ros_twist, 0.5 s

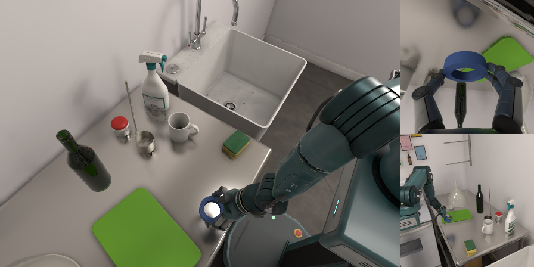R 368 193 996, 43 19 -88, -41 91 0, 65, tips 0 -43 122, 10 37 123, -10 36 123. Camera 335 384 1662, 26 -48 -84, -84 -55 6

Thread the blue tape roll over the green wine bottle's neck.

twist: {linear: {x: 0.000, y: -0.001, z: 0.010}, angular: {x: 0.00, y: 0.00, z: 0.00}}
gripper: {position: 0.050}
thumb: {thumb_x: 0.000, thumb_y: 0.000, thumb_z: 0.000}
index: {index_x: 0.000, index_y: 0.000, index_z: 0.000}
middle: {middle_x: 0.000, middle_y: 0.000, middle_z: 0.000}
